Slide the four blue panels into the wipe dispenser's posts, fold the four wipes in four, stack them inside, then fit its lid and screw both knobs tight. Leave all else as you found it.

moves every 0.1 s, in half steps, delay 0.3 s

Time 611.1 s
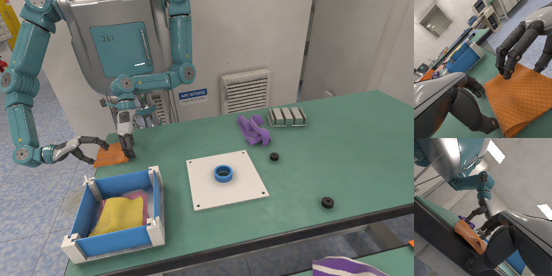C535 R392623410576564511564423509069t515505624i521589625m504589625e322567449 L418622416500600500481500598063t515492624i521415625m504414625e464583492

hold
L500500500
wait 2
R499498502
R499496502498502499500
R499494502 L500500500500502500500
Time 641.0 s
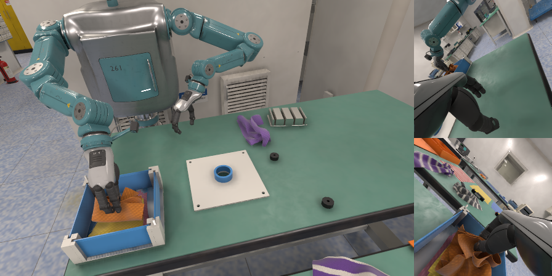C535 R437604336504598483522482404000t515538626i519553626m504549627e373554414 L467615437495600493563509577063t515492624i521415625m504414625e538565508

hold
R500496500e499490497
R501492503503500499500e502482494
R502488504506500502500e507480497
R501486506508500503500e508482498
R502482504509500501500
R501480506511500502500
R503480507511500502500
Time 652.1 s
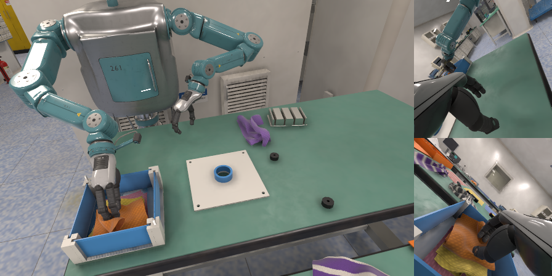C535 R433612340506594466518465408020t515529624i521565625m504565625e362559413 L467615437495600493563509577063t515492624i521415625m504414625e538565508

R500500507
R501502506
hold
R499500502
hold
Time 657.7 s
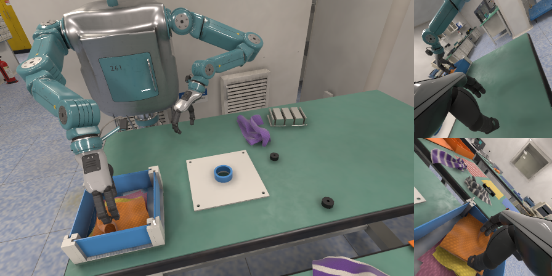C535 R434606340500600500532500405060t515509624i521584625m504585625e373550413 L467615437495600493563509577063t515492624i521415625m504414625e538565508

R497500498
R493500496
R492500495
R488500492
R487500491
R485500490
R484500492
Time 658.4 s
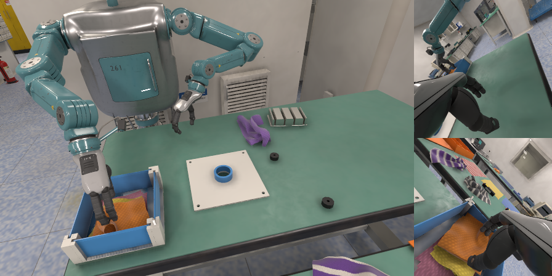C535 R432606339500600500532500405060t515509624i521584625m504585625e373550413 L467615437495600493563509577063t515492624i521415625m504414625e538565508

R485500493502500501500
R487502491
R488502492
R485504493
R485504493
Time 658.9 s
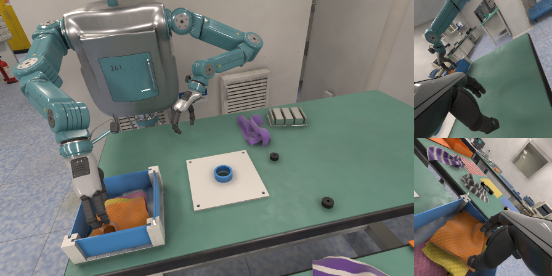C535 R429606337500600500532500405060t515509624i521584625m504585625e371550413 L467615437495600493563509577063t515492624i521415625m504414625e538565508

R485504493
R487504494
R489504495
R493504496
R495502497
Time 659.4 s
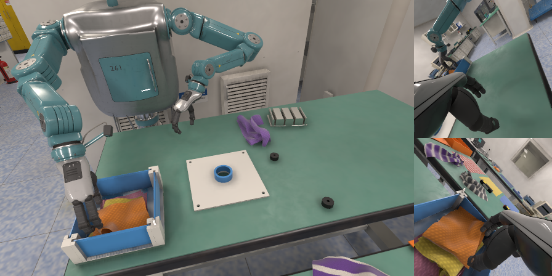C535 R425607335500600500532501405060t515509624i521584625m504585625e370550412 L467615437495600493563509577063t515492624i521415625m504414625e538565508

hold
hold
hold
hold
R497498501
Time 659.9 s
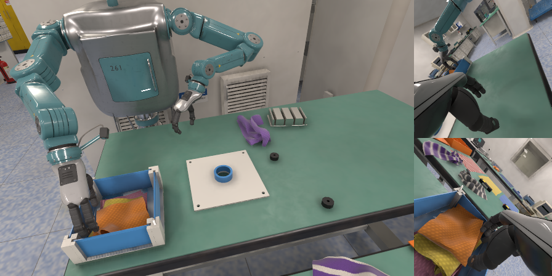C535 R423608334500600500532501405060t515509624i521584625m504585625e369550412 L467615437495600493563509577063t515492624i521415625m504414625e538565508

R494496501
R492494502498500499500
R492492505
R491488506
R493482507
R495476508
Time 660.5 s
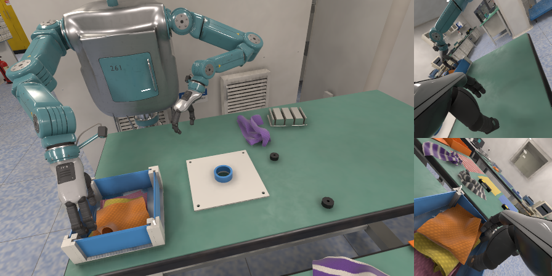C535 R422607334500600500532500405060t515509624i521584625m504585625e367550412 L467615437495600493563509577063t515492624i521415625m504414625e538565508

R497474508
R500476507
R501482506
R501488503
hold
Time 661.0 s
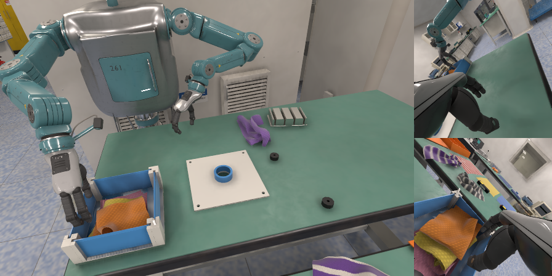C535 R421601336500600499532499405060t515509624i521584625m504585625e361549410 L467615437495600493563509577063t515492624i521415625m504414625e538565508

hold
hold
R500496500 L500496500
R500486500e502494504 L500488500e499488502
R500472500e510488511 L500476500e498478503
R499462502e515478517 L500464500498500499500e496468507
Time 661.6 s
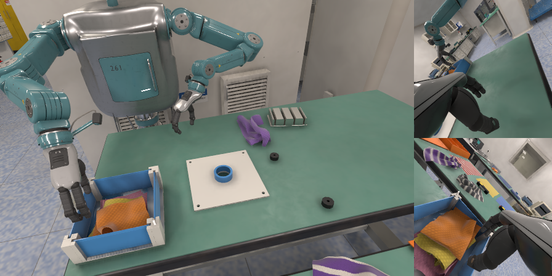C535 R421599337500600500532500405060t515509624i521584625m504585625e360548410 L467615437495600493563509577063t515492624i521415625m504414625e538565508

R499452502e517470518 L499452502e496460507
R500444500e517462518 L500444500e498456503
R500450500e516462515 L500450500e498460503
R500460500497500501500e516462515 L500460500e497464505
R500462500e518458516 L500462500e496464507
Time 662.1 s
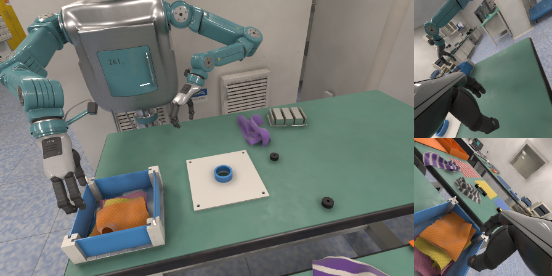C535 R421591337500600500532500405060t515509624i521584625m504585625e362543413 L467608437495600492563509577063t515492624i521415625m504414625e538559509

R500456500e522452517 L500456500e496458507
R500454500500500500500e524448515 L500456500e497458505
R501458498e524448515 L500458500e497460505
R501460498e524448515 L500458500e498462503
R500460500e524448515 L500458500e498460503
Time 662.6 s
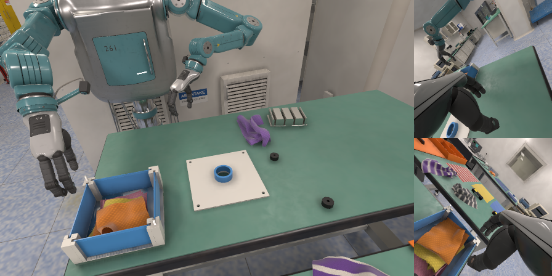C535 R420578337500600499532499405060t515509624i521584625m504585625e367532417 L467595437495600493563509577063t515492624i521415625m504414625e537548510

R500456500e525442516 L500458500e498460503
R499454502e520442513 L500458500e498460503
R501448503e510446511 L500458500e498460503
R499450502498500499500e505452508 L501462498e496464502
R501452503497500501500e505452508 L500464500e495464504
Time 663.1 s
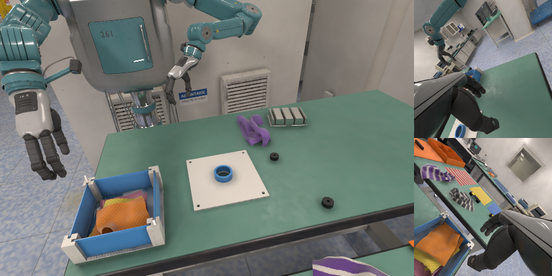C535 R421567337500600499532499405060t515509624i521584625m504585625e374518421 L467584437495600493563509577063t515492624i521415625m504414625e536538511

R501458503497500501500e510448511 L500470500502500501500e495464504
R502470501e512458510 L500478500e495472504
R500488500
hold
hold
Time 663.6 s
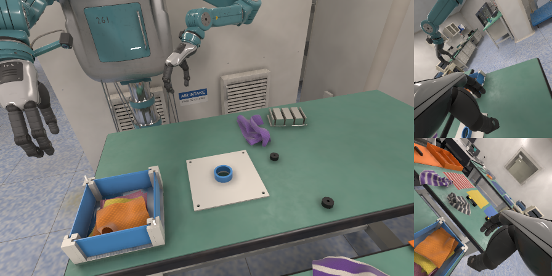C535 R421554337500600498532498405060t515509624i521584625m504585625e376504424 L467574437495600493563509577063t515492624i521415625m504414625e535528511

hold
R500496500
Rt500504500i500497500m500497500 L502500501t500497500i500502500m500503500
R500502507498500499500t500506500i500495500m500495500 L510502499500498500500t500496500i500503500m500501500
R498508522i500495500 L522506500500494500500t500490500i500506500m500503500
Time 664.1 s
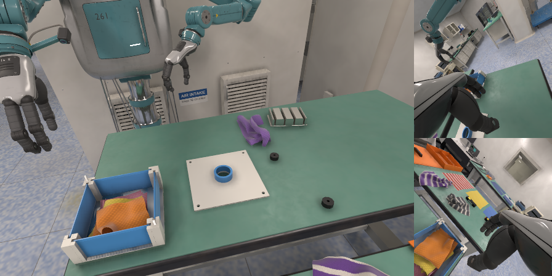C535 R421553337500600497532498405060t515509624i521584625m504585625e377501424 L467573437495600493563509577063t515492624i521415625m504414625e535526512

R491518544498500499500t500505500i500495500m500495500 L536510500500488500500t500498500i500502500m500501500
R489520562497500498500t500501500i500499500m500499500 L552512500501482498500t500501500i500499500
R489528579495500497500i500499500m500499500e408572510 L569516500501476498500i500498500
R489532591495500497500t500501500i500498500m500499500 L579520499503474499500
R487534597495498497500t500509499i500494499m500497499 L585522498503472499500
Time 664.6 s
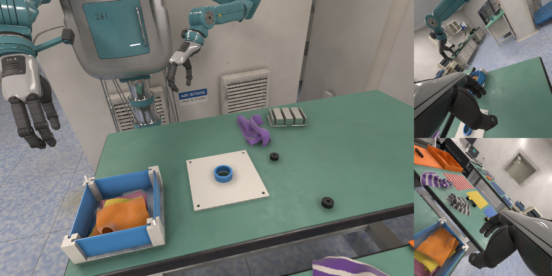C535 R420555342501600496532496405049t515515624i521579625m504580625e366511423 L472574437495600493559509580053t516485624i521419625m504417625e536524514

R487534597495498497500t500501500i500499500m500499500 L587522499501470498500
R486534596495500497500t500507500i500496500m500497500 L587522499501472498500
R486534596494498498500t500497501i500502501m500499501 L587524499503472499500
R482536593496496500500e448538536 L589526495503472499500
R481536592497494498500e447532537 L591528495503472499500
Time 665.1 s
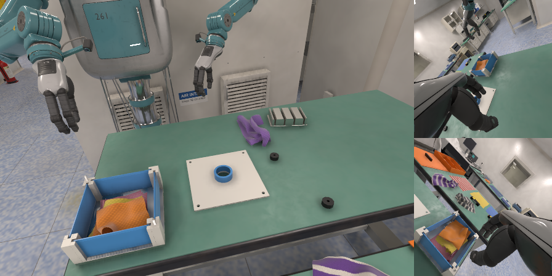C535 R417562365504599490532489406040t515520624i521574625m504577625e344529428 L492579437497600494539507592057t515489624i521417625m504417625e540512521

R479538591497492498500e448530540 L593528493504472498500
R476538592497490498500 L593530493504472498500
R476538592497490498500 L591530492503472499500
R477538590496490500500 L591530492503474499500
R478540589497490501500 L584534492504476498500
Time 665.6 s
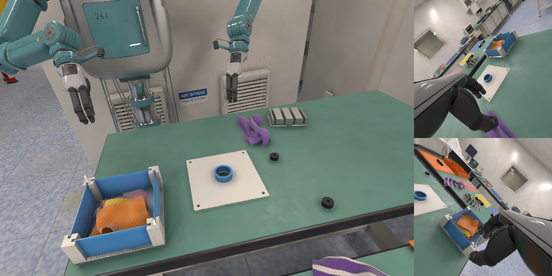C535 R412572389506599485535483408043t515518625i521576626m504576626e330540439 L516586436499600496514504599057t515489624i521417625m504417625e541507523

R480540582498488499500e457514544 L571534493504480498500
R482538572498488499500e462506537 L551532495503484499500
R486532558500488500500 L535530497501490498500
R491524540500490500500 L520524499
R495516526500494500500 L507516500
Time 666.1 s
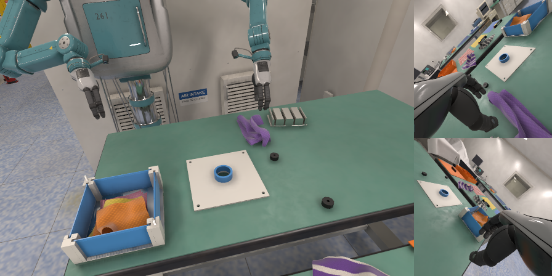C535 R406582413509598482544479413043t515517625i521576626m504576626e318546451 L539595434499600499491501600057t515489624i521417625m504417625e540512522

R497508512
L500502500
R500502500
hold
R500500500
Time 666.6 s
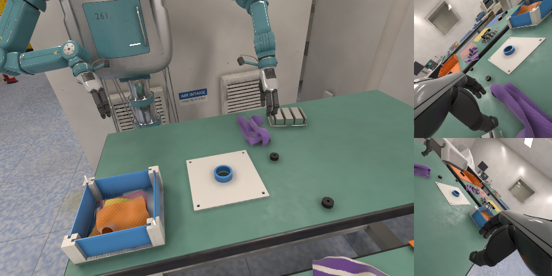C535 R404587423511598482550479416043t515517625i521576626m504576626e313547457 L544600434500600500487500599057t515489624i521417625m504417625e539516521

L500506500500498500500
L500512500500496500500
L503522499500492500500
L504532498500490500500
L501542498500488500500
